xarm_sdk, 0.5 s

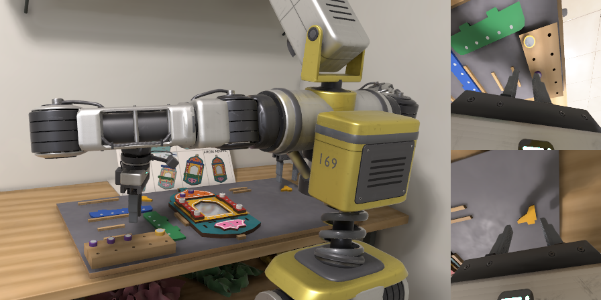R 504 -297 62, 0 0 -100, 0 -100 0, 58. L 316 313 91, 0 0 -100, -87 50 0, 28. Base. Camera -610 630 509, 83 -50 -25, -50 -86 7
right.set_servo_cartesian([504.0, -297.5, 61.8, -179.8, 0.0, 0.2])
right.set_gripper_position(447)
left.set_servo_cartesian([315.7, 313.2, 90.8, -179.9, 0.1, -120.1])
left.set_gripper_position(219)
base.move(0.0, 0.0, 0.0)

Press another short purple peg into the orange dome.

right.set_servo_cartesian([504.2, -297.3, 61.6, -179.9, 0.0, 0.3])
left.set_servo_cartesian([291.1, 338.1, 56.0, -180.3, 0.0, -120.1])
base.move(0.2, -0.1, 0.0)
